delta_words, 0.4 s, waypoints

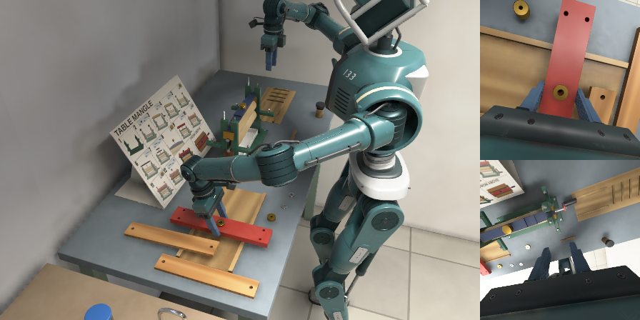R 113 646 1420, -1 100 0, 41 0 91, 37. L -61 919 887, 32 94 -11, -33 0 -94, 58. Base. Camera 952, 0 61 80, 100 0 0

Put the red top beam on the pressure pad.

R away 1 tipaway 0 L up 70 away 19 ccw 4 close 12
